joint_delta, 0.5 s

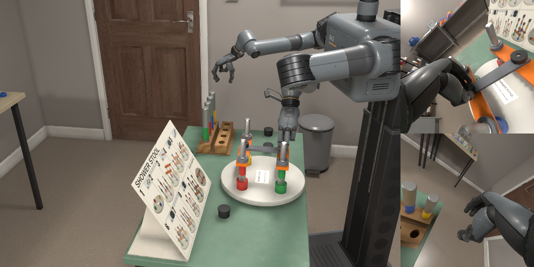R joints -31 63 17 123 37 -64 50, 430 -522 234, 0 -1 -100, 86 -51 0, 49, tips 17 14 124, 26 79 124, 6 80 125, -13 41 67. L joints 87 27 -104 132 78 -103 -164, 324 41 177, 1 0 -100, -33 -94 -1, 22, tips 16 -28 123, 25 -66 124, 6 -67 124, -14 -43 56. Torso joints 718. Base. Camera 800 1314 916, -12 -88 -46, -99 15 -3

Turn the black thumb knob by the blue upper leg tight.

R500500501501501500500499t500500500i500500500m500500500r500500500 L524497489503513520502501t500502500i500499500m500499500r500500500 B500500500
